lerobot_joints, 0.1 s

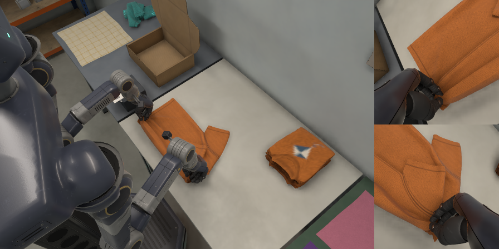R joints -16 -6 -3 102 -4 -84 19, 325 -112 24, -43 0 -90, 90 1 -43, 0, tips 19 46 122, 22 59 126, 4 53 124, -12 49 122, -28 51 109. L joints 3 -9 3 104 2 -83 -6, 325 224 24, -43 0 -90, -90 0 43, 0, tips 17 -48 121, 22 -60 126, 4 -53 124, -12 -51 122, -28 -53 109. Torso joints 668. Base. Camera 126 -515 1046, 27 48 -83, 80 -60 -8
{"right_j1.pos": -16.1, "right_j2.pos": -6.3, "right_j3.pos": -3.3, "right_j4.pos": 101.6, "right_j5.pos": -4.1, "right_j6.pos": -84.0, "right_j7.pos": 19.1, "right_grip.pos": 0, "right_thumb_x.pos": 19.1, "right_thumb_y.pos": 46.5, "right_thumb_z.pos": 121.6, "right_index_x.pos": 22.1, "right_index_y.pos": 59.2, "right_index_z.pos": 126.4, "right_middle_x.pos": 4.2, "right_middle_y.pos": 52.8, "right_middle_z.pos": 124.2, "right_ring_x.pos": -12.4, "right_ring_y.pos": 49.3, "right_ring_z.pos": 122.0, "right_little_x.pos": -27.9, "right_little_y.pos": 51.4, "right_little_z.pos": 109.3, "left_j1.pos": 3.2, "left_j2.pos": -8.9, "left_j3.pos": 3.3, "left_j4.pos": 103.7, "left_j5.pos": 1.8, "left_j6.pos": -83.1, "left_j7.pos": -6.4, "left_grip.pos": 0, "left_thumb_x.pos": 17.4, "left_thumb_y.pos": -47.6, "left_thumb_z.pos": 121.2, "left_index_x.pos": 22.4, "left_index_y.pos": -59.9, "left_index_z.pos": 126.3, "left_middle_x.pos": 4.4, "left_middle_y.pos": -52.6, "left_middle_z.pos": 124.1, "left_ring_x.pos": -12.4, "left_ring_y.pos": -50.5, "left_ring_z.pos": 121.8, "left_little_x.pos": -27.6, "left_little_y.pos": -52.6, "left_little_z.pos": 109.4, "t1.pos": 667.9, "forward.pos": 0.0, "left.pos": 0.0, "turn_left.pos": 0.0}

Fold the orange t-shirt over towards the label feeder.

{"right_j1.pos": -22.9, "right_j2.pos": -7.7, "right_j3.pos": 2.3, "right_j4.pos": 103.4, "right_j5.pos": -4.7, "right_j6.pos": -82.3, "right_j7.pos": 20.5, "right_grip.pos": 0, "right_thumb_x.pos": 21.8, "right_thumb_y.pos": 81.5, "right_thumb_z.pos": 97.8, "right_index_x.pos": 18.9, "right_index_y.pos": 30.7, "right_index_z.pos": 112.8, "right_middle_x.pos": 4.7, "right_middle_y.pos": 43.1, "right_middle_z.pos": 119.1, "right_ring_x.pos": -12.4, "right_ring_y.pos": 49.7, "right_ring_z.pos": 122.0, "right_little_x.pos": -27.8, "right_little_y.pos": 51.4, "right_little_z.pos": 109.3, "left_j1.pos": 3.3, "left_j2.pos": -10.3, "left_j3.pos": 3.5, "left_j4.pos": 105.5, "left_j5.pos": 2.3, "left_j6.pos": -81.0, "left_j7.pos": -6.6, "left_grip.pos": 0, "left_thumb_x.pos": 22.0, "left_thumb_y.pos": -81.5, "left_thumb_z.pos": 98.2, "left_index_x.pos": 19.2, "left_index_y.pos": -32.0, "left_index_z.pos": 113.2, "left_middle_x.pos": 5.2, "left_middle_y.pos": -43.4, "left_middle_z.pos": 118.8, "left_ring_x.pos": -12.4, "left_ring_y.pos": -50.6, "left_ring_z.pos": 121.8, "left_little_x.pos": -27.5, "left_little_y.pos": -52.6, "left_little_z.pos": 109.4, "t1.pos": 669.0, "forward.pos": 0.0, "left.pos": 0.0, "turn_left.pos": 0.0}
